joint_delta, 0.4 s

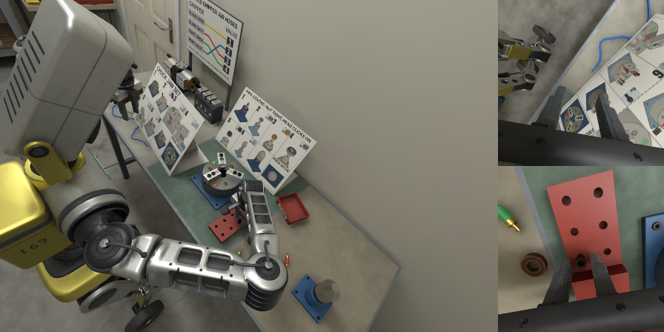R joints 103 58 -118 108 -89 72 51, 418 -272 50, 0 0 -100, 5 100 0, 27. L joints 109 73 -88 130 108 -102 -10, 309 270 212, 0 0 -100, 94 35 0, 43. Torso joints 427. Base. Camera 54 -445 820, 57 33 -75, 69 -69 21

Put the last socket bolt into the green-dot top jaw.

R497500499499497497500473 B500500500
